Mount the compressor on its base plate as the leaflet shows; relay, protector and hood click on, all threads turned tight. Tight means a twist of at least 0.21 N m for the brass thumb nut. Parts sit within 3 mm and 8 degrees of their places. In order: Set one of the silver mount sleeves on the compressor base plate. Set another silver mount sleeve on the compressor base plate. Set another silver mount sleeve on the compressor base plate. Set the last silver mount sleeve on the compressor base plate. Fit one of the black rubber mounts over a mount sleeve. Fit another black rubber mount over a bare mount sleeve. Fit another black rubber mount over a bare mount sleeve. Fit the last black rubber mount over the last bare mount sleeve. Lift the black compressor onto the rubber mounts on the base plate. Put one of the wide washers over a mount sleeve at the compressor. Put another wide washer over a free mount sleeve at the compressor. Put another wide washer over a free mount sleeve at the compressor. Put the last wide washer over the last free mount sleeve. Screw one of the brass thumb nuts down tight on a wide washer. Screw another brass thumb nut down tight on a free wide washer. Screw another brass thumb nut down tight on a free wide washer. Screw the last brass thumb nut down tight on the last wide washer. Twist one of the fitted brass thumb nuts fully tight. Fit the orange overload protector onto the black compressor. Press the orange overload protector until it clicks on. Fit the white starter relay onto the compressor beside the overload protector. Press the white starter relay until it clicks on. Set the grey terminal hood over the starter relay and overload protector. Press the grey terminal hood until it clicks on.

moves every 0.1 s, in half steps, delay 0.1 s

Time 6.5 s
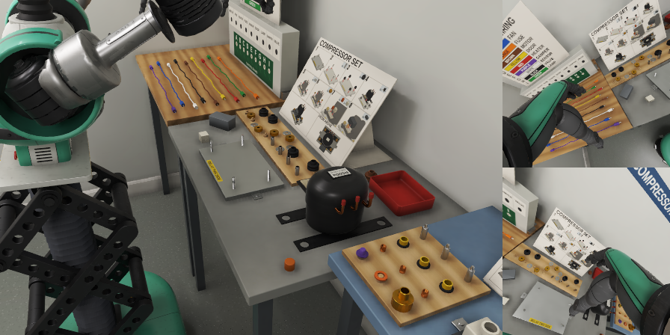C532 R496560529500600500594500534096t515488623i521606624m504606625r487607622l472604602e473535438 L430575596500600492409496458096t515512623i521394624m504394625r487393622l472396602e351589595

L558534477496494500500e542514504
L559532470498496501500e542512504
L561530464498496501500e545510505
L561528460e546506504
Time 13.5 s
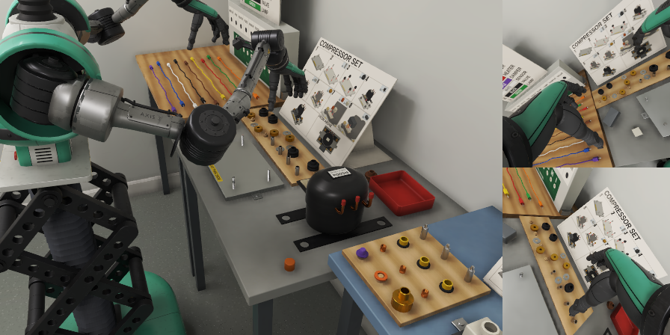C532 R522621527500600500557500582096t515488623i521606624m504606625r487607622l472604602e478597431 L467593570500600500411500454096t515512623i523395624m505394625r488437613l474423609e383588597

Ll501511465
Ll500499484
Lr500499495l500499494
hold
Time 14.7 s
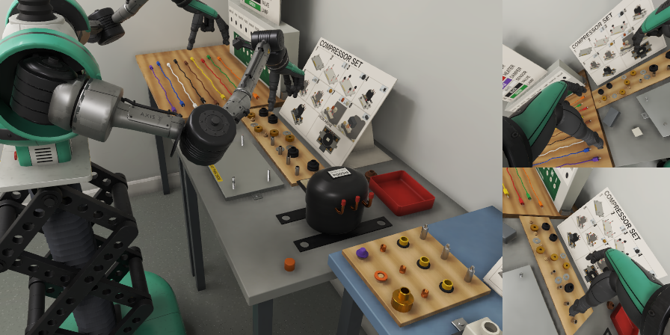C532 R522621527500600500557500582096t515488623i523606624m506606625r490540571l479538566e478597431 L467593570500600500411500454096t515512623i523394624m506394625r490460566l478461560e383588597

R514498498r500501496l501500497 L508510494t500494501i501509501m500506500
R537498493r500500498 L522524485t500489501i500514501m500512500
R565500487r500500498 L539546475t500489501i500512500m500512500
R591502481r500500498 L555564467500498500500t500488500i500510500m500512500
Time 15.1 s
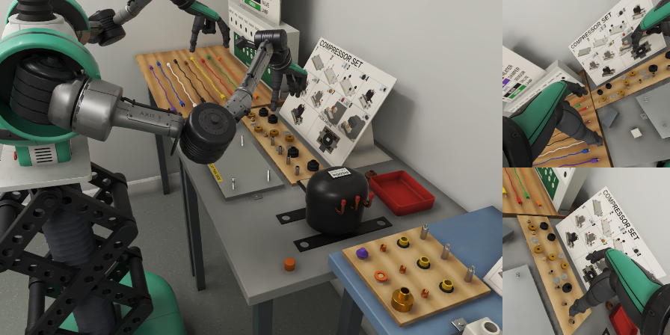C532 R525621526500600500557500582096t515488623i523606624m506606625r490540568l479539560e478596432 L469596568500600500411500454090t515506624i524404626m506400625r490460566l478461560e385589597

R592500480 L566574462t500487500i500511500m500512500
R575500484 L567576459t500488500i500512500m500512500
R547498491 L566576457502498499500t500487500i500511500m500512500
R519498498 L564576458t500489500i500512500m500512500
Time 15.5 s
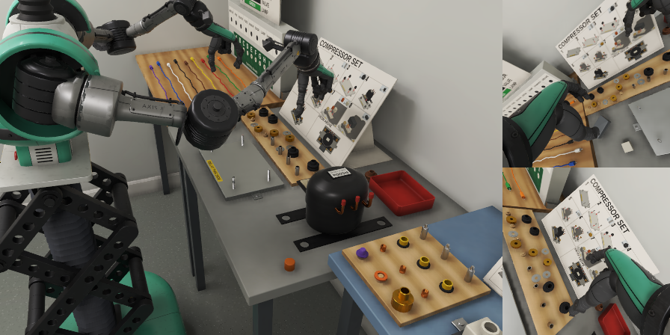C532 R542621522499600500557500582096t515488623i523606624m506606625r490540566l479539560e479591437 L482610561499600500412499453059t515491624i524418626m506415625r490460566l478461560e394597592

R504498498 L566576457499498498500t500490500i500512500m500512500
L567578459499498498500t500491500i500506500m500511500
L567578459t500491500i500505500m500505500e545524459
L567576459501498497500t500497500m500504500e544520457
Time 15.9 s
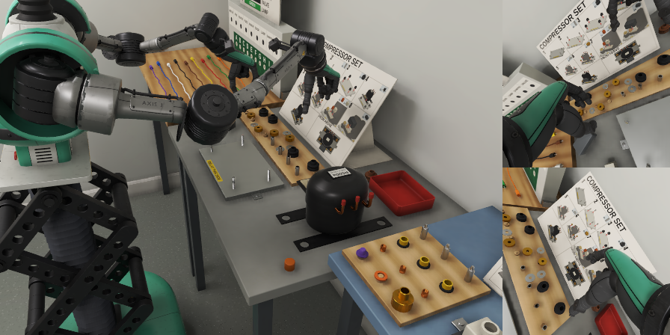C532 R545621522500600500557500582096t515488623i523606624m506606625r490540566l479539560e479590438 L496626552499600500413499451032t515478624i524432626m506430625r490460566l478461560e405604583

L567576459t500497500
L565576460501498497500t500497499i500503499m500504499r500500499l500500499
L556566464t501489497i499506498m500506498r500500497l501500497
L544550472499498498500t500499500i500499500m501500500r499500500l501500500
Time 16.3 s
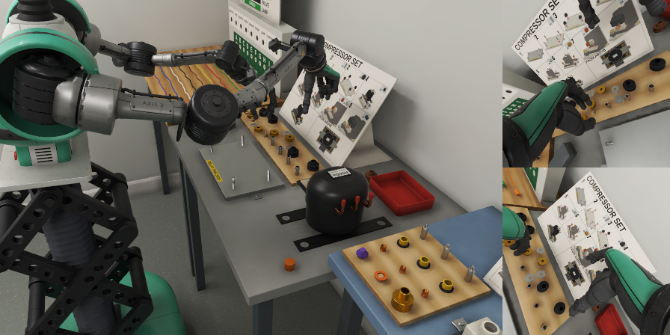C532 R545621522500600500557500582096t515488623i523606624m506606625r490540566l479539560e479590438 L511644543499600500413500450022t515472624i524436625m506435625r490460566l478461560e416609570

L528530484r500500501
L513514494l500500501
Li500499500
hold
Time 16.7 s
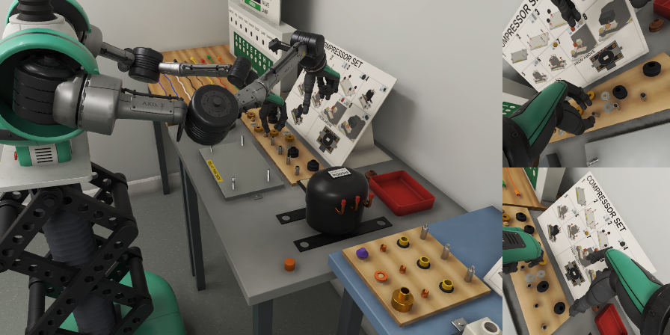C532 R545621522500600500557500582096t515488623i523606624m506606625r490540566l479539560e479590438 L516650540500600500414500450022t515471624i524434625m507435625r490460566l479461560e418610567

hold
hold
hold
L499516507
L499532512
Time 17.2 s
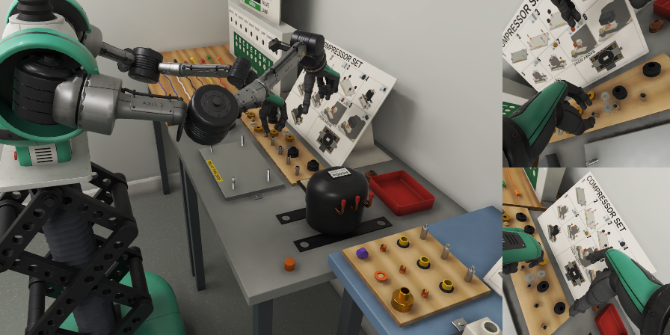C532 R545621522500600500557500582096t515488623i523606624m506606625r490540566l479539560e479590438 L516650540500600500414500450023t515472624i524434625m507435625r490460566l479461560e418610567

L498542510
L500538504t500497500i500502500m500503500
L500530500t500495500i500504500m500505500
L499518498t500495500i500504500
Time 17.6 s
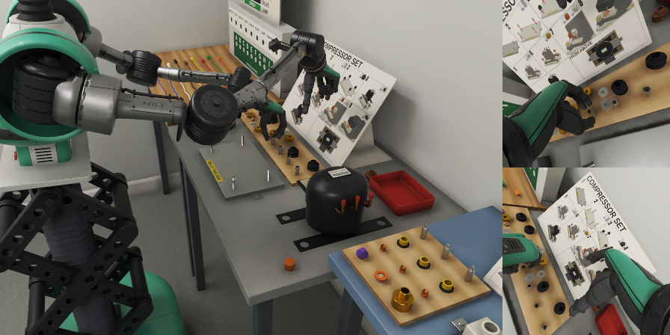C532 R545621522500600500557500582096t515488623i523606624m506606625r490540566l479539560e479590438 L516658542500600500414500450020t515471624i524435625m507436625r490460566l479461560e417612566

Lt500496500i500505500m500505500
L498500501t500496500i500505500m500505500
Lt500496500i500505500m500505500
Lt500496500i500505500m500505500
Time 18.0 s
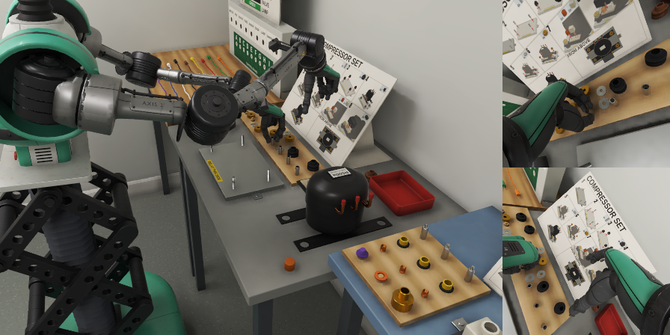C532 R545621522500600500557500582096t515488623i523606624m506606625r490540566l479539560e479590438 L516660542500600500414500450008t515465624i524441625m507442625r490460566l479461560e416613566

Lt500501500i500505500m500501500
Lt500497499i500501499m499502499
L500494500t500492498i499502499m499503498r500500498l500499499
L500486500t501488496i499503498m499505497r500500497l501500497
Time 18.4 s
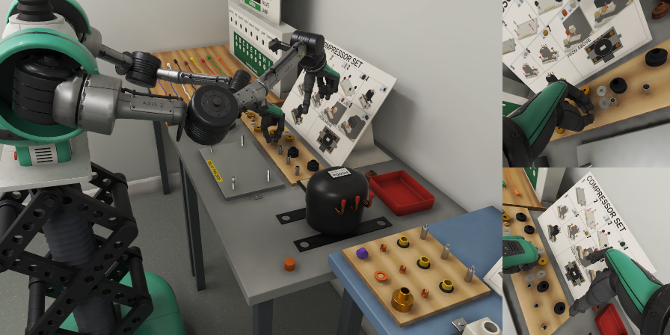C532 R545621522500600500557500582096t515488623i523606624m506606625r490540566l479539560e479590438 L516660542500600500414500450006t515465625i524444625m506444626r490460566l479461560e416613566

L500468500t501491497i499503499m500504498l501500497e506486508
L495456498i499505499m500504499r500500497l501500497e505482511
L472448487t500494498i499505498r500500497l501500497e493488519
R496502502t500503501i500494501m500497500 L443448474m500504498r500500497
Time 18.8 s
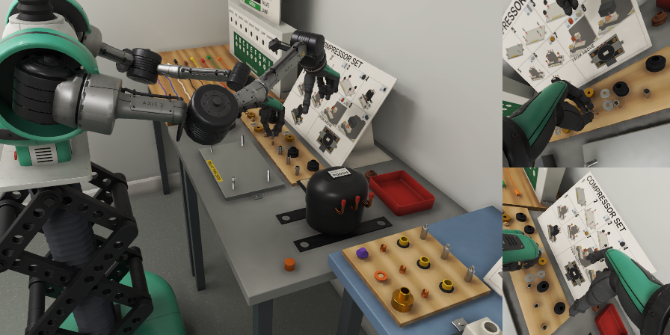C532 R545621522500600500557500582096t515488623i523606624m506606625r490540566l479539560e479590438 L514651541500600500414500450003t515462624i524443626m506445625r490460562l479461555e416610569

R484518503500494500500t500508501i500489501m500492500 L417466466t500493498i499505498m500505498r500500497l500500498
R468538507500488500500t500512501i501486501m500488500 L401486465t500491497r500500497l500500498
R449564509500482500500t500512500i501488500m500488500 L393500471t501490497i498506498m500505498
R435578513500480500500t500511500i500489500m500488500 L389502482t501489497r499499498l500499498e441510535
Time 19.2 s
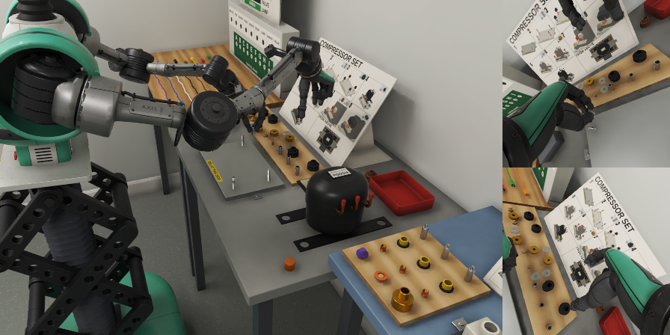C532 R540626523500600500552500585081t515498624i524592626m506596625r490540566l479539560e478593437 L498647535501600500414501450003t515462624i524444625m506446625r491460559l479461553e410612573

R428588517500478500500t500512500i500489500m500488500 L388502494e437502539
R430586516500476500500t500514500i500488500m500488500 L392500501e434498538
R442570512500480500500t500512500i500488500m500488500 L409500504r500499499l500499499e441496530
R455552508500486500500t500511500i500488500m500488500 L434500505e455494522
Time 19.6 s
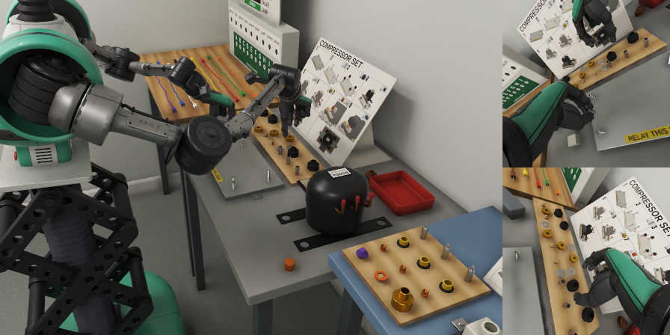C532 R526644526500600500538500593051t515513624i524578626m506581625r490540566l479539560e475604433 L476647534501600500414501450003t515462624i524444625m506446625r490459557l479460552e396614581

R476528505501492502500t500509500i500494500m500488500 L464502504
R492510502t500509500i500494500m500493500 Lt500490496r500498499l500499500
Rt500503500m500495500
R500500500500500500500t500503500m500497500
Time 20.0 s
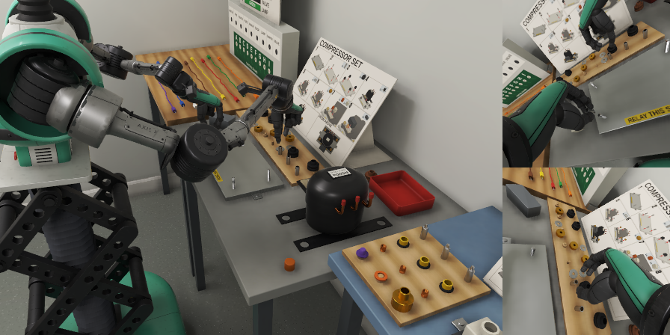C532 R522649527500600500533500594029t515524624i524568626m506569625r490540566l479539560e473607432 L469647534501600500414500450003t515462624i524444625m506446625r490458556l478459551e390613584

Rt500501500i500498500m500499500 L499498498
Rt500506499i500496499m500497499r500500499l500501499
Rt500501500i500499500m500499500r500501500l500501500
Rt500505499i500498499m500497499r500500499l500500499
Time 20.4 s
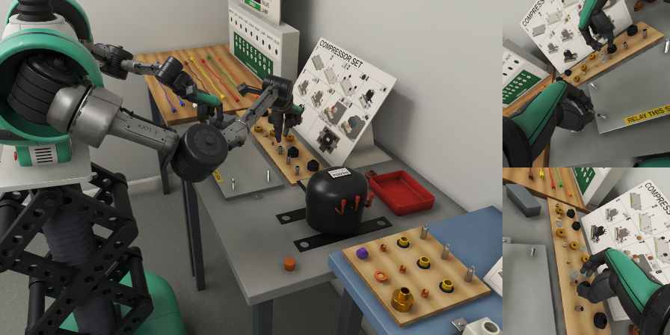C532 R522650527500600500533500594022t515528624i524564625m506566625r490540566l479539559e473607432 L469647534500600500414500450003t515462624i524444625m506446625r490457556l478458551e390613584

Rt500500501i500502500m500501500r500500501l500500501
Rm500501500
R500502500
R499516498t500499500 L497502493
R497534499 L495504485502498499500
R497542499 L496506482
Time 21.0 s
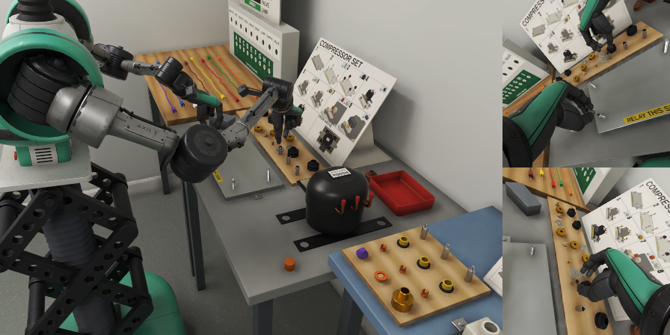C532 R522653527500600500533500594023t515528625i524566625m506566625r490540567l478539560e472609432 L469648533500600500414501449003t515462624i524444625m506446625r490457556l478458551e390614583

R500540500t500505499i500498500m500498500 L498508486
R499530498t500506499i500496500m500496500 L497508495
R500516500t500505500m500496500 L499508503
R500506500t500503500i500496500m500496500 L501508506
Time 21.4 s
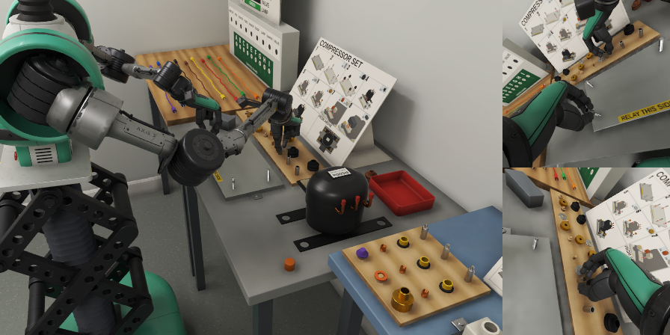C532 R522659527500600500533500594016t515532624i524563625m506563625r490540567l478539560e471610432 L468649531501600501414501449003t515462624i524444625m506446625r490457556l478458551e391615582

Rt500503500i500496500m500496500 L503508505
Rt500504500i500496500m500496500 L501506502
Ri500496500m500496500 L499506498
Rt500504500i500496500m500496500
